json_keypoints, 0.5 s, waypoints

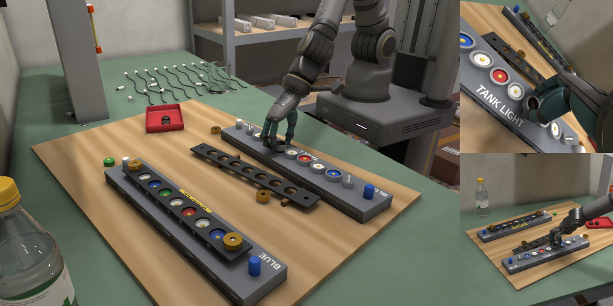R 508 195 56, 0 0 -100, 99 16 0, 26, tips 13 18 105, 18 57 105, 3 57 105. Base. Camera 909 783 411, -38 -80 -47, -90 44 -3
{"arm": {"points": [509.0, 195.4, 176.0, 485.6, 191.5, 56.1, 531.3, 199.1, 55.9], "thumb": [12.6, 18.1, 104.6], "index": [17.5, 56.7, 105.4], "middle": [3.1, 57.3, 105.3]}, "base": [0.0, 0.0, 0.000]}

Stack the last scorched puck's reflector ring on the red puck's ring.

{"arm": {"points": [501.0, 249.0, 196.0, 485.6, 246.3, 76.0, 516.7, 251.5, 76.1], "thumb": [13.7, 32.4, 101.6], "index": [17.1, 47.1, 102.5], "middle": [3.4, 51.7, 103.4]}, "base": [0.1, 0.1, 0.000]}
